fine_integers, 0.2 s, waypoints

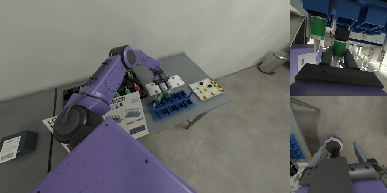R 460 -419 332, 0 0 -100, -33 -95 0, 94. L 510 175 134, -47 -83 -29, 87 -49 0, 37. Base. Head 38 56. Camera 107 44 668, 44 34 -83, 61 -79 0
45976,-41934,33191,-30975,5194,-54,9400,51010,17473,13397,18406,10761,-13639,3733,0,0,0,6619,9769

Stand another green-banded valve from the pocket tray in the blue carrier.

45851,-41976,33216,-31030,5163,-61,9400,50976,17392,12991,18394,10783,-13584,20,2,0,-5,6599,9767
